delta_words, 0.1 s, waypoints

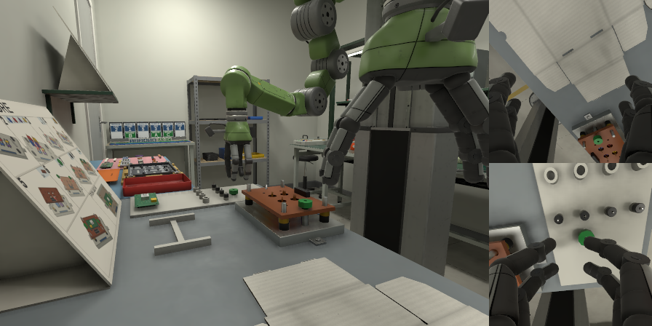R -21 152 751, 0 100 -1, -28 1 96, 32, tips 18 -24 146, 18 24 147, -18 25 147, -18 -24 146. L 164 54 272, 0 100 0, -98 0 19, 126, tips 18 74 147, 18 -74 147, -18 -74 147, -18 74 147. Base. Camera 228, 0 16 99, 100 1 0

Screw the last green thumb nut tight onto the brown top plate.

R left 10 down 15 away 20 tipaway 1 ccw 5 open 1i500500500m500499500r500500500 L right 0 tipaway 0 B500500500
